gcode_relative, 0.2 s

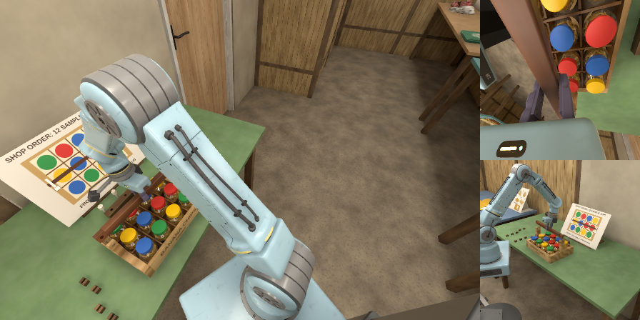R 487 194 181, -22 -6 -97, 86 46 -22, 23. Base. Camera 5 140 752, 55 -38 -75, -57 -82 0

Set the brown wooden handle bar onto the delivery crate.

G91 G1 X-0.8 Y0.4 Z-10.6 A0.0 B0.0 C0.0 S14.7
